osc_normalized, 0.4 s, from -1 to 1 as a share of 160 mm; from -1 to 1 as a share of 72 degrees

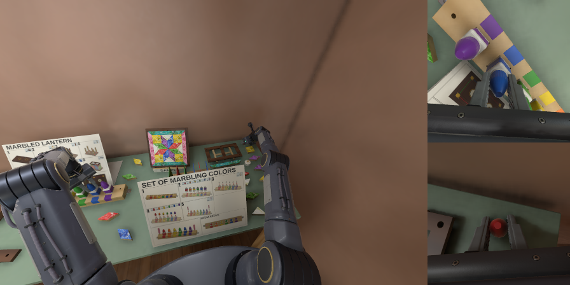R 783 -405 17, 58 19 -79, 31 -95 0, 24. L 548 498 91, 0 -1 -100, -71 70 0, 24. Base. Camera 56 -18 733, 72 -16 -68, -21 -98 0

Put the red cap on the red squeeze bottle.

[0.000, 0.000, 0.000, 0.000, 0.000, 0.000, 0.65, 0.000, 0.000, 0.000, 0.000, 0.000, 0.000, 0.29, 0.000, 0.000, 0.000]
